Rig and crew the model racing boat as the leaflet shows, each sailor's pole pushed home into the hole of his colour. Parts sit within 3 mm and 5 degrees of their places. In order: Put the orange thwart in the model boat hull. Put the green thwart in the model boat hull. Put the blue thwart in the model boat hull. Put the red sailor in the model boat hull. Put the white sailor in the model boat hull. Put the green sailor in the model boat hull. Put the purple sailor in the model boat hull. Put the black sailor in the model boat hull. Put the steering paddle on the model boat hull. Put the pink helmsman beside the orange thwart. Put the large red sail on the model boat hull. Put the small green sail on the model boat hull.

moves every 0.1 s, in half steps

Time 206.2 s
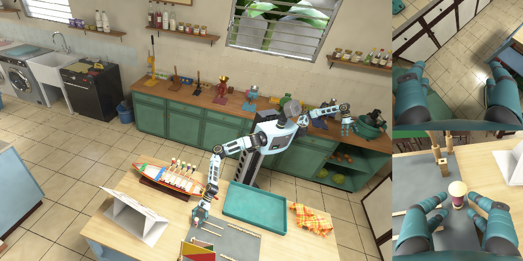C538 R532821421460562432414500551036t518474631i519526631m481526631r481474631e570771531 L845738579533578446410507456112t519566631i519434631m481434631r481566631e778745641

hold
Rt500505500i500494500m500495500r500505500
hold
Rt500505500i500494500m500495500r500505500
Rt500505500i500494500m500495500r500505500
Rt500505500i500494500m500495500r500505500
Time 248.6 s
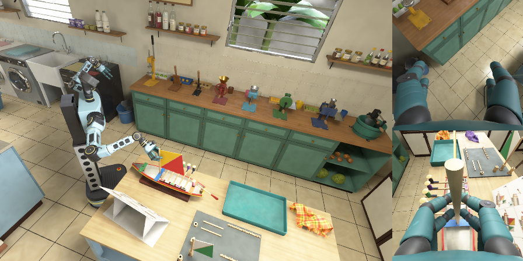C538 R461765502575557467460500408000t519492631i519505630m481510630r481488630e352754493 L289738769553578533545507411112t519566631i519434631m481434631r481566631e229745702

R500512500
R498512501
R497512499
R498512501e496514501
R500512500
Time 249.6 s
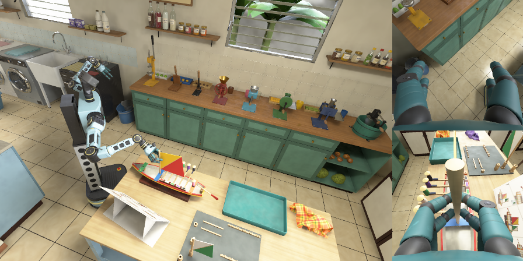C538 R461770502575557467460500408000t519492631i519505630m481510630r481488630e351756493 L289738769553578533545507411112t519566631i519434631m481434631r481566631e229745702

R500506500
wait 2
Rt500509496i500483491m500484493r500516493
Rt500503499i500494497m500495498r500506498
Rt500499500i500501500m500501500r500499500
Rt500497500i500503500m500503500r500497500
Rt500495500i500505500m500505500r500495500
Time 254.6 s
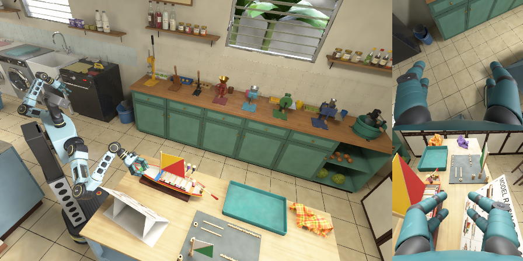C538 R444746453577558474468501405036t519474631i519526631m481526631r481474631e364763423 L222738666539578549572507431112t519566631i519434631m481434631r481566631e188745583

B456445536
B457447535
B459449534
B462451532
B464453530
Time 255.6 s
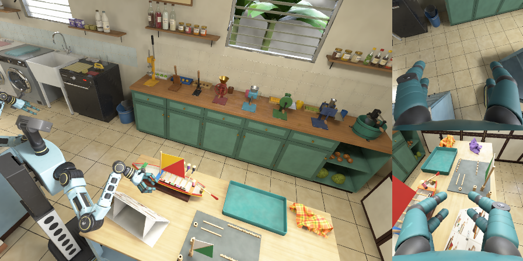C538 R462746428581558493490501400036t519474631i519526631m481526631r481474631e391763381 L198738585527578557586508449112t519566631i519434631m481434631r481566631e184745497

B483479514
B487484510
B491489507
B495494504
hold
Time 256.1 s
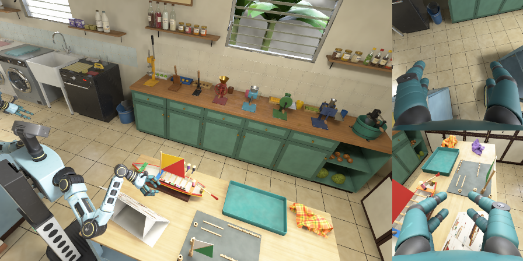C538 R466746425581558496494501400036t519474631i519526631m481526631r481474631e396763375 L197738572525578558587508452112t519566631i519434631m481434631r481566631e185745483

hold
hold
hold
hold
R516512481500502500500
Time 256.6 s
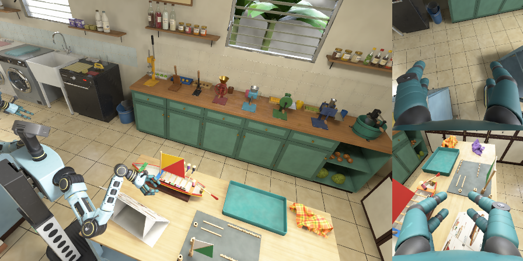C538 R466746426581558495494501400036t519474631i519526631m481526631r481474631e396763375 L196738573525578558587507452112t519566631i519434631m481434631r481566631e185745483

R533524465500506500500
R553540444500510500500
R569550430500512500500
R579560417500514500500
R583562411500516500500
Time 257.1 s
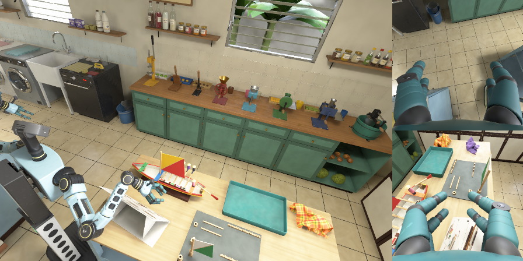C538 R477754414580559490487501401036t519474631i519526631m481526631r481474631e392766373 L196738573525578558587507452112t519566631i519434631m481434631r481566631e185745483

R583564411499516498500
R583564411499516498500
R583564411499516498500
R585564410498516501500
R585562410497514499500
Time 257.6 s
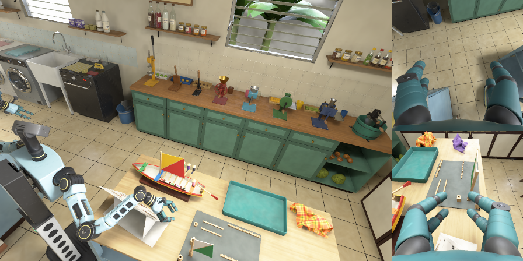C538 R494767396579559481476501403036t519474631i519526631m481526631r481474631e391768373 L196738573525578558587507452112t519566631i519434631m481434631r481566631e185745483

R581560412499514498500
R573556419499514498500
R561546433499512498500
R547534449499510498500
R532522466
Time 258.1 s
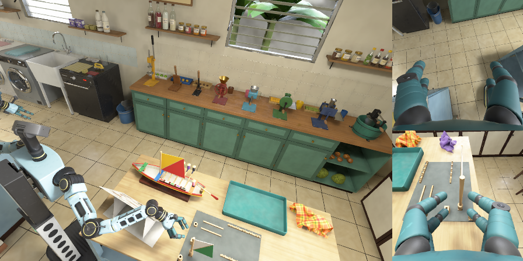C538 R509778380576559474467501405036t519474631i519526631m481526631r481474631e396765375 L197738573525578558587507452112t519566631i519434631m481434631r481566631e185745483

R518512480
R511506489
hold
hold
hold
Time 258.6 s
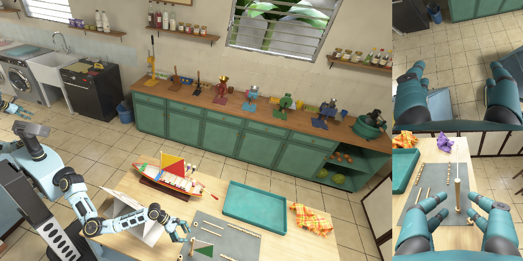C538 R512780377576558473466501406036t519474631i519526631m481526631r481474631e397764376 L197738573525578558587507452112t519566631i519434631m481434631r481566631e185745483

hold
R519506494501502502500
R538512487499502503500
R550516485
R550520485
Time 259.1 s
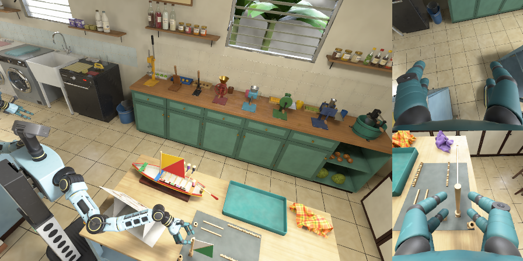C538 R518782375575559472465500406036t519474631i519526631m481526631r481474631e401761378 L197738573525578558587507452112t519566631i519434631m481434631r481566631e185745483

R542518486
R533516487
R524514490500500500500
R518512491
R512510493
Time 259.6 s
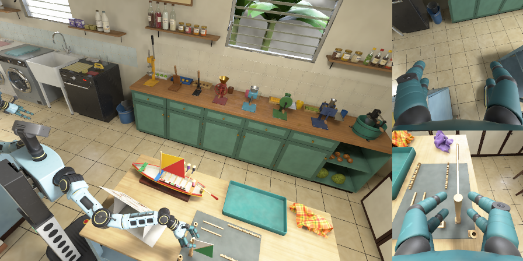C538 R524786372575559472465500406036t519474631i519526631m481526631r481474631e406756383 L197738573525578558587507452112t519566631i519434631m481434631r481566631e185745483

R509506494
hold
R502498499
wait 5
R499500503
hold
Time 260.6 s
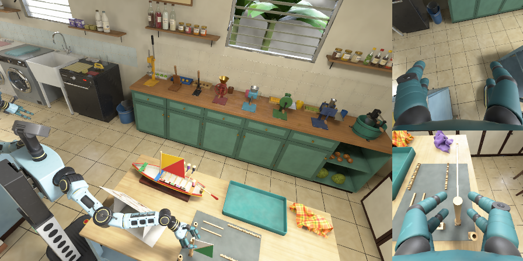C538 R525787372575559472465500406036t519474631i519526631m481526631r481474631e407755384 L197738573525578558587507452112t519566631i519434631m481434631r481566631e185745483

hold
hold
Rt500505500i500495500m500495500r500505500
hold
Rt500505500i500495500m500495500r500505500
Rt500505500i500495500m500495500r500505500
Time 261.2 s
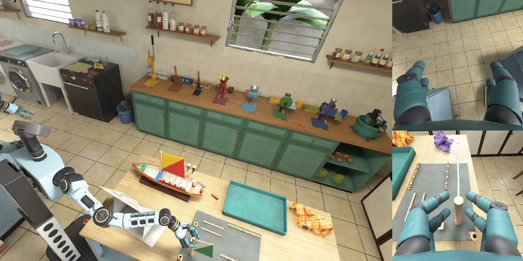C538 R525787372575559472465500406027t519479631i519522631m481522631r481478631e407755384 L197738573525578558587507452112t519566631i519434631m481434631r481566631e185745483

Rt500505500i500495500m500495500r500505500
Rt500505500i500495500m500495500r500505500
Rt500505500i500495500m500495500r500505500
Rt500505500i500495500m500495500r500505500
Rt500505500i500495500m500495500r500505500
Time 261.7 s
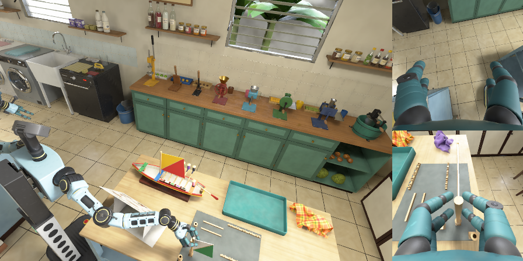C538 R525787372575559472465500406013t519486631i519515631m481515631r481485631e407755384 L197738573525578558587507452112t519566631i519434631m481434631r481566631e185745483

Rt500505500i500495500m500495500r500505500
Rt500505500i500495500m500495500r500505500
Rt500505500i500495500m500501500r500500499
Rt500505500i500495500m500501499r500500499
Rt500501500i500495500m500500499
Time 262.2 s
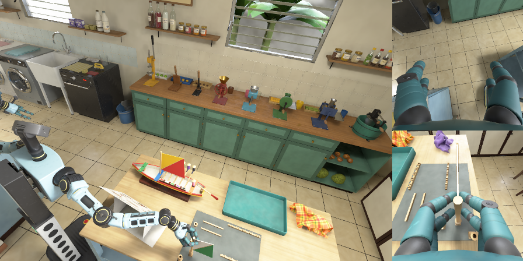C538 R525787372575559472465500406000t519493632i519509632m481514631r481487631e407755384 L197738573525578558587507452112t519566631i519434631m481434631r481566631e185745483

Rt500503498i500495498m500492497r500506498
Rt500508495i500487493m500483493r500515494
Rt500514492i500480488m500477489r500522489
Rt500515492i500480488m500477489r500523489
Rt500514493
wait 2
R500484500
R500468500
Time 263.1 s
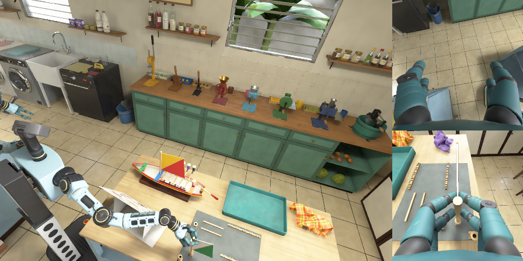C538 R525786372575560472465500406000t519494630i519507631m481512631r481489631e408754384 L197738573525578558587507452112t519566631i519434631m481434631r481566631e185745483

R498454501
R498448501
R497448499
R500448500
R500448500
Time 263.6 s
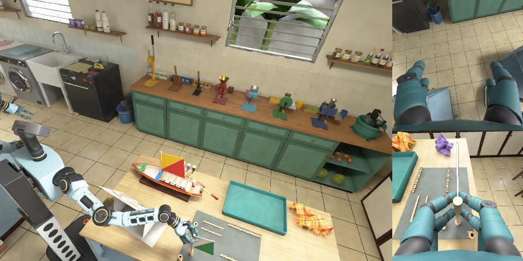C538 R525777372575560472466500406000t519494630i519507630m481511631r481489631e408753384 L197738573525578558587507452112t519566631i519434631m481434631r481566631e185745483

R498446501
R494440500
R486434501499498498500
R467422503500494500500
R444410501500490500500
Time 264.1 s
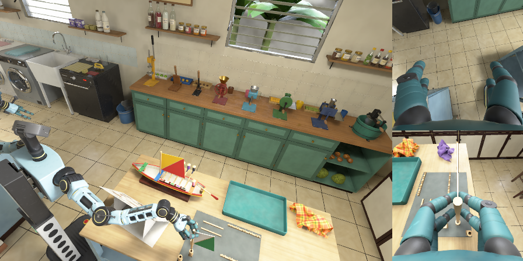C538 R523764373576560473467500406000t519494630i519507630m481511631r481489631e408752384 L197738573525578558587508452112t519566631i519434631m481434631r481566631e185745483

R426398499500488500500
R416392499499486498500e475524475
R411390499500486500500
R411390499498486501500
R412392501498486501500
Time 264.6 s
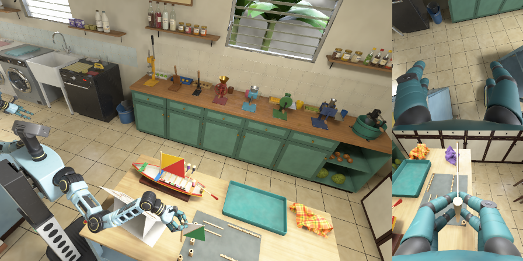C538 R507742373578559481477500403000t519494630i519507630m481511631r481489631e404756380 L197738573525578558587508452112t519566631i519434631m481434631r481566631e185745483

R415392502498484501500
R415392502498484501500t500513494m500478490r500523488
R415392504500484500500
R415394504501486502500
R420398504501486502500
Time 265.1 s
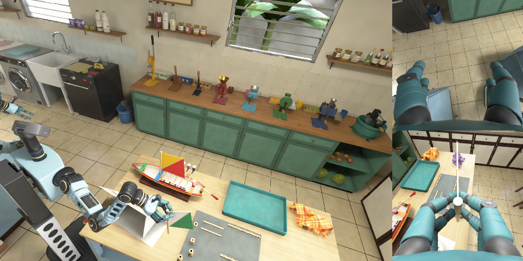C538 R489720373580559490488500401000t519494630i519507630m481512631r481489631e405752380 L197738573525578558587508452112t519566631i519434631m481434631r481566631e185745483

R432414503499488503500
R449436503498490501500
R468462502
R486480501
hold
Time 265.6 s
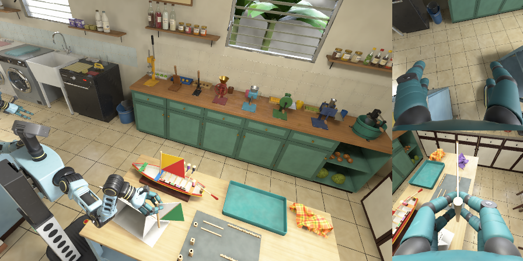C538 R479707374581559495494499400000t519494630i519507630m481511631r481489631e408746382 L196738573525578558587507452112t519566631i519434631m481434631r481566631e185745483

hold
hold
hold
B502502499
B505505497
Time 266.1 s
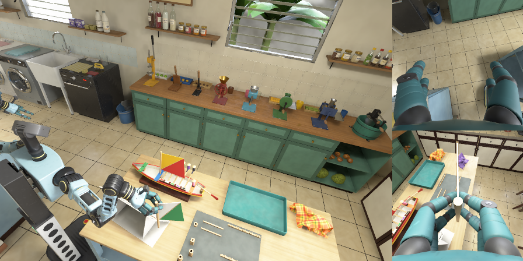C538 R478707374580559495494499400000t519494630i519507630m481511631r481489631e407745383 L197738573525578558587508452112t519566631i519434631m481434631r481566631e185745484

B509509495
B513513493
B517516491
B520520489
B523523488
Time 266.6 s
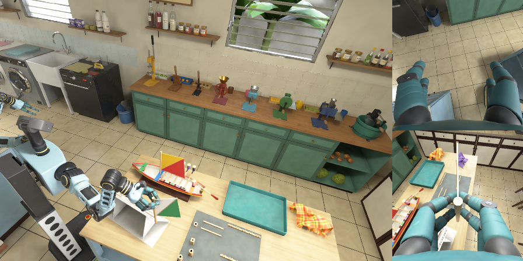C538 R474707380580559492491499400000t519494630i519507630m481511631r481489631e404745390 L199738589527578557586508449112t519566631i519434631m481434631r481566631e184745498

B527526486
B531530484
B533533482
B536535480
B539537479
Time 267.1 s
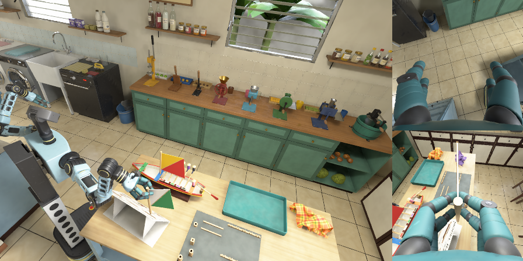C538 R465707392579559487484499401000t519494630i519507630m481512631r481489631e396745407 L204738619531578555582507443112t519566631i519434631m481434631r481566631e184745528

B542540478
B544543477
B546544475
B548546474
B549547474
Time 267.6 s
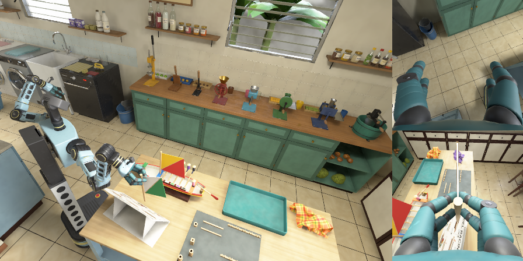C538 R454707411578559479475499403000t519494630i519507630m481512631r481489631e387745431 L216738661536578552576507436112t519566631i519434631m481434631r481566631e187745571

B551549473
Rt500512494i500480488m500478489r500524487 B552550472
B553550472
B553550472
B553551472
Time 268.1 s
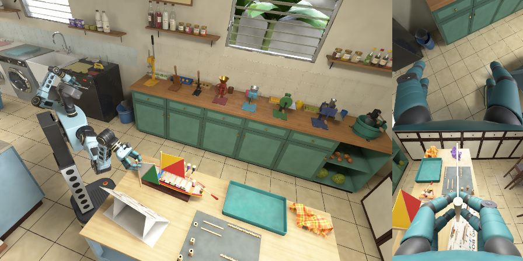C538 R443707434575559471465499406000t519494630i519507630m481512631r481489631e379745460 L234738708541578548569507428112t519566631i519434631m481434631r481566631e195745621

B553551472
B553551472
B553550472
B552549472
B550548473
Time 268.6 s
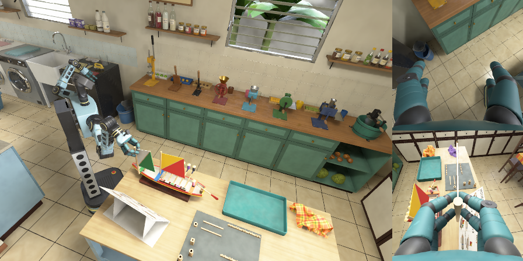C538 R436707458572559463455499411000t519494630i519507630m481512631r481489631e374745491 L256738753546578543561507421112t519566631i519434631m481434631r481566631e209745670

B548547474
B547545475
B545543476
B543541477
B541539478
